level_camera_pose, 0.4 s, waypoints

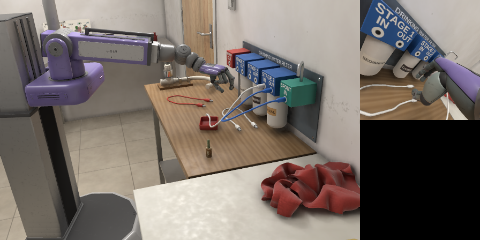R 162 472 1333, 37 92 -15, 83 -40 -39, 29, tips 15 26 122, 24 69 123, 6 70 122, -9 32 78, -18 32 70. Base. Camera 1415, -3 41 91, 100 6 0
R541618583537592485583460461029t500500500i500500500m500500500r500500500l500500500 B500500500

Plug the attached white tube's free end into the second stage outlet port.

R533633594502598483599496490029t500499500i500501500r500499499
